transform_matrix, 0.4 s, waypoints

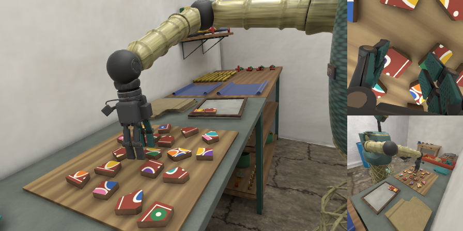R 664 115 76, 0 -1 -100, 9 -100 1, 60. Base. Camera 328 579 344, 41 -86 -31, -91 -38 -13
matrix: 0.996 0.092 -0.002 0.664 0.092 -0.996 -0.009 0.115 -0.003 0.009 -1.000 0.076; gripper: 0.060
base: 0.000 0.000 0.000

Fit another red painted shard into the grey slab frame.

matrix: 0.994 0.108 0.004 0.686 0.108 -0.994 -0.007 0.221 0.004 0.007 -1.000 0.064
